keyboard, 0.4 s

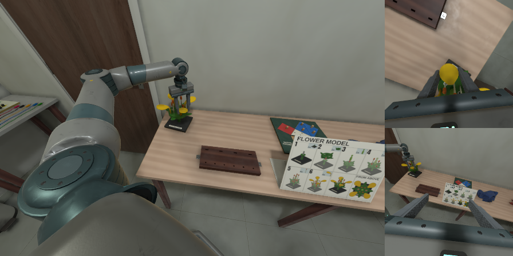R 467 35 -78, 4 62 78, 100 -2 -4, 128. L -58 476 649, 1 100 2, -91 2 -42, 58. Base. Head 39 44. Camera 1514, 0 70 72, 100 0 0

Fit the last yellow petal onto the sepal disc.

R> a1 L> d5 f1 w2 k2 j3 x2
